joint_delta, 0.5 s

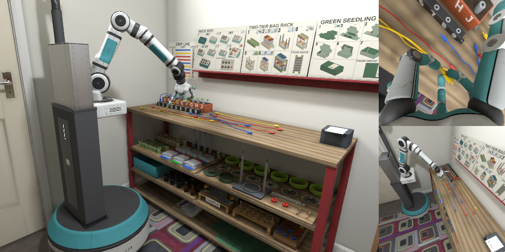R joints 32 16 117 46 36 32, 575 -190 901, 50 17 -85, -11 -96 -26, 22, tips 0 -18 132, 113 -37 129, 12 15 133, -13 16 134, -113 -37 129. Torso joints 563. Base. Camera -622 -1312 1173, 71 65 -27, 68 -74 2

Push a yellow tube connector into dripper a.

R402486568954434418485t500499501i500500500m489500496r512496492l500500500 B500500500
